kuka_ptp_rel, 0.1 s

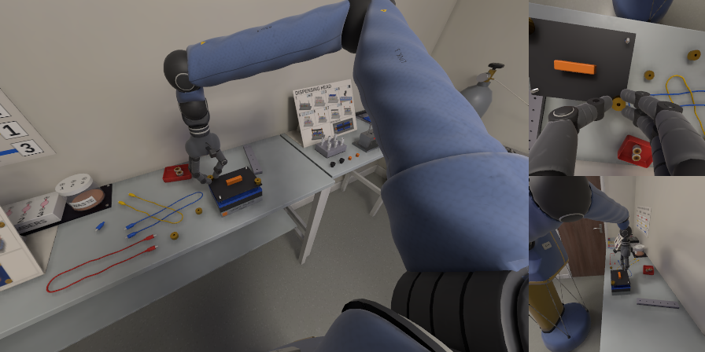R joints 113 27 -109 110 -75 17 71, 705 -66 120, 0 0 -100, -18 98 0, 13, tips 0 -18 176, 15 15 177, -15 18 178. Torso joints 620. Base. Camera 133 -38 593, 69 -29 -66, -39 -92 0

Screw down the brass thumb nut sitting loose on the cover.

PTP_REL {A1 -0.42, A2 0.15, A3 0.64, A4 0.04, A5 -0.55, A6 -0.24, A7 10.17}
GRIP(0.5)
